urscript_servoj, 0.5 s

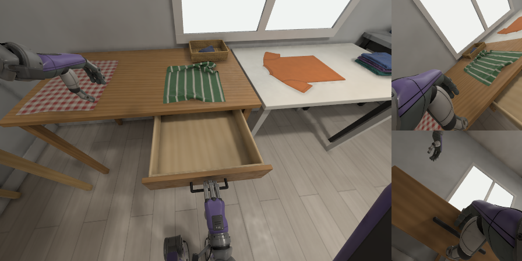R joints -1 23 -52 101 -116 -64 119, 277 -63 710, 81 0 -59, 59 -1 81, 46, tips 15 16 124, 21 78 125, 4 77 125, -12 78 122. L joints 80 70 -38 121 62 -66 31, 536 259 1015, 21 -5 -98, -95 24 -21, 52, tips 15 -13 124, 21 -81 125, 4 -80 125, -12 -81 121. Torso joints 390. Base. Head -6 54. Camera 172 -8 1260, 59 -6 -81, -10 -99 0
servoj([-0.0161, 0.4091, -0.9105, 1.7573, -2.0319, -1.1172, 2.0752]) # right
rq_move(132) # right
set_thumb([0.015, 0.016, 0.124]) # right
set_index([0.021, 0.078, 0.125]) # right
set_middle([0.004, 0.077, 0.125]) # right
set_ring([-0.012, 0.078, 0.122]) # right
servoj([1.4035, 1.2185, -0.6667, 2.1043, 1.0793, -1.1453, 0.5422]) # left
rq_move(117) # left
set_thumb([0.015, -0.013, 0.124]) # left
set_index([0.021, -0.081, 0.125]) # left
set_middle([0.004, -0.080, 0.125]) # left
set_ring([-0.012, -0.081, 0.121]) # left
set_torso([0.390])
set_base([0.000, 0.000, 0.0000])
set_head([-0.1048, 0.9415])

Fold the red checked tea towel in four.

servoj([-0.1570, 0.5889, -0.8254, 2.2766, -1.6293, -0.8605, 1.6056]) # right
set_thumb([0.015, 0.015, 0.124]) # right
rq_move(116) # left
set_index([0.021, -0.081, 0.126]) # left
set_head([-0.1065, 0.9418])
